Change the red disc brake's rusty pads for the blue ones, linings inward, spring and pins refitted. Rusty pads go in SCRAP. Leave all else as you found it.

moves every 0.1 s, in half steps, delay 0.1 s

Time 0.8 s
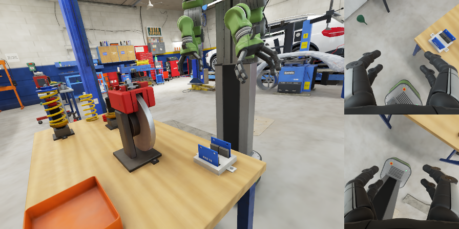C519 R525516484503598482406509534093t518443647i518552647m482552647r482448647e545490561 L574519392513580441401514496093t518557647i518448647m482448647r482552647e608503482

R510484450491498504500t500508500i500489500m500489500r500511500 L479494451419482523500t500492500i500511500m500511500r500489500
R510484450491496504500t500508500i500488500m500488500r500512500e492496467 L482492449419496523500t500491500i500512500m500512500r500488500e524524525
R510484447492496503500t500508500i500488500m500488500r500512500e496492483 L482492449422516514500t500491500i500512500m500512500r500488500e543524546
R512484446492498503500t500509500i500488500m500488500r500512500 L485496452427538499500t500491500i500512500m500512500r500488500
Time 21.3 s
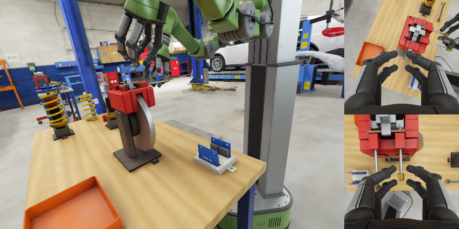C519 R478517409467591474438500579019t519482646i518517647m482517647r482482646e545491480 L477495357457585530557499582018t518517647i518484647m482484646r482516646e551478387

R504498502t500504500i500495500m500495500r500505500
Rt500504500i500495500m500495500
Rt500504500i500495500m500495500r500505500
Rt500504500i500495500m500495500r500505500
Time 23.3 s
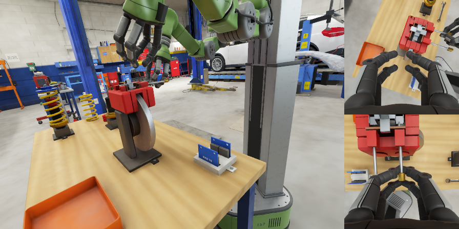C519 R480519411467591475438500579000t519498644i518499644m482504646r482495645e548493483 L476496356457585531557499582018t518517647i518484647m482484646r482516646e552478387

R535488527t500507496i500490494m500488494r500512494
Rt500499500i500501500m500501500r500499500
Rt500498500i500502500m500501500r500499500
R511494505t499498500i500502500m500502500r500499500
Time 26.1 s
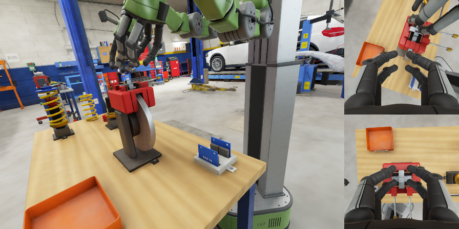C519 R457499384467591474438500579023t519481647i518520646m482519646r482481646e526464457 L477495357457585530557499582018t518517647i518484647m482484646r482516646e552478387

hold
R504514502t500502500i500498500m500498500r500502500
R504528502500502500500t500503499i500496499m500496499r500503499
R504534502t500506498i500491497m500491497r500508497
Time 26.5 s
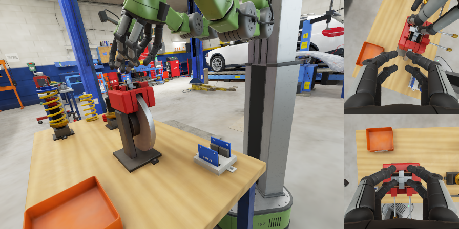C519 R457500384467591474438500579022t519481647i518519646m482519646r482481646e526465457 L477495357456585530557500582018t518517647i518484647m482484646r482516646e552478387

R502528503t500501500i500499500m500499500r500501500
R502526503t500503499i500496499m500496499r500504499
R502520503t500498501i500503502m500504502r500497502
R502510503
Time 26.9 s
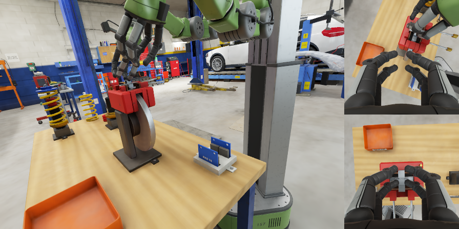C519 R457507384467591474439500579013t519485646i518514645m482514645r482485645e527468458 L477495357456585530557500582018t518517647i518484647m482484646r482516646e552478387

Rr500497501
R502502503m500503501r500498501
Rt500504500i500495500m500497501r500503501
hold
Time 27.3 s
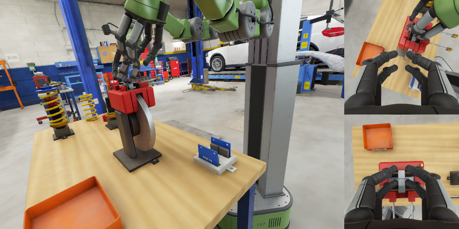C519 R457508384467591474439500579016t519484646i518516647m482515646r482484646e527469458 L477495357456585530557500582018t518517647i518484647m482484646r482516646e552478387

Rt500504500i500495500m500496500r500504500
Rt500504500i500495500m500501500r500499500
Rt500504501i500495500m500501500r500499500
Rt500504500i500495500
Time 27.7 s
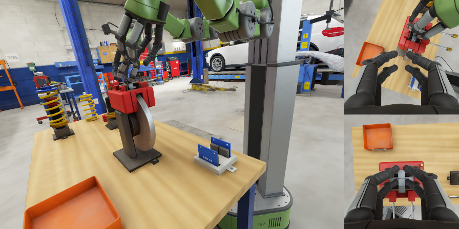C519 R457507384467591474439500579005t519489646i518510647m482515647r482485647e527469458 L477495357456585530557500582018t518517647i518484647m482484646r482516646e551478387

Rt500505500i500495500
Rt500501499i500498499m500498499r500502499
Rt500504498i500494497m500493498r500507498
Rt500507496i500489494m500488495r500512495
R502496503t500508496i500488494m500487495r500514495
R502484503t500502500i500497499m500496499r500505499
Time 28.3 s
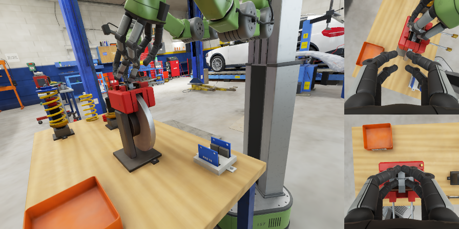C519 R457508384467591474439500579000t519493646i518505646m482514646r482486646e527469458 L477495357456585530557500582018t518517647i518484647m482484646r482516646e551478387

R501466502t500501500r500504499
R503446501
R498442516
R490448538
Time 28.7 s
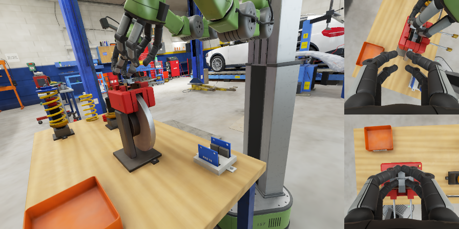C519 R457502384467591474439500579000t519493646i518506646m482514646r482486646e526466457 L477495357457585530557499582018t518517647i518484647m482484646r482516646e552478387

R479464565 L495498511500502500500
R471482585 L484500526500506500500
R467494595 L467504544500512500500
R467498597 L454506560498518501500
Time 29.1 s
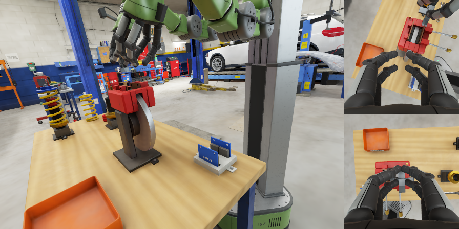C519 R453494395466590474439500579000t519493646i518506646m482514646r482486646e524466463 L475495359457585531558499581018t518517647i518484647m482484646r482516646e551478387

R467498595 L445506569498520501500
R470500591 L443506572500522500500
R477500576 L443508572500522500500
R482498556 L446506570499522503500
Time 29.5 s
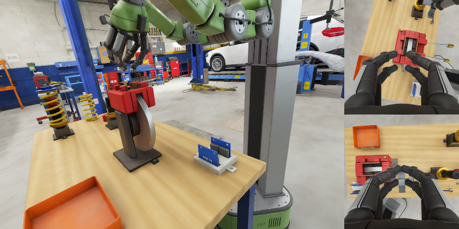C519 R446494415467590474439500579000t519493646i518506646m482514646r482486646e522471474 L464497372462585537569499572018t518517647i518484647m482484646r482516646e544478390

R491498533e492498510 L457504558499518503500e461506507
R498498516 L469502543501512502500
L481500525500506500500
L493498512
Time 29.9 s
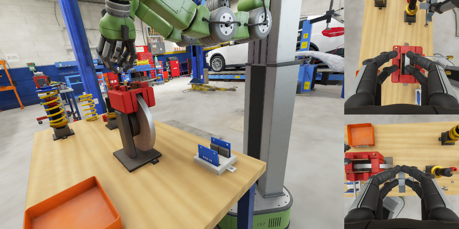C519 R443495423467591474439500579000t519493646i518506646m482514646r482486646e522472478 L454499384467585541578500563018t518517647i518484647m482484646r482516646e537478392

hold
hold
hold
hold
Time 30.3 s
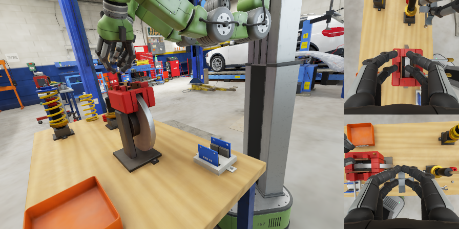C519 R443494422467591474439500579000t519493646i518506646m482514646r482486646e522471478 L453498385467585541578500562018t518517647i518484647m482484646r482516646e536478392

L503520501
L504542499
L504552499501500502500
L504544499
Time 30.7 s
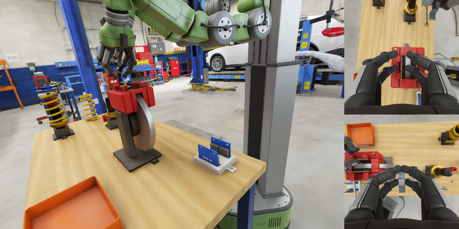C519 R443494423467591474439500579000t519493646i518506646m482514646r482486646e522471478 L453504385467585542578500562018t518517647i518484647m482484646r482516646e536481392

L504536502
L504526502
L502514503
hold
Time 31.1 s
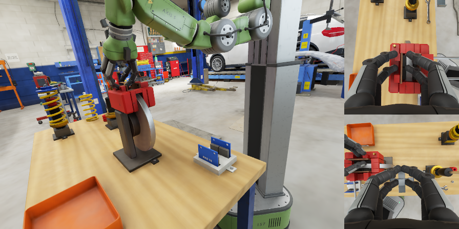C519 R443494422467591474439500579000t519493646i518506646m482514646r482486646e522471478 L454512385467585542578500562018t518517647i518484647m482484646r482516646e538486393

hold
Lt500497500i500503500m500502500r500498500
Lt500495500i500505500m500504500r500496500
Lt500495500
Lt500495500i500505500m500504500r500496500
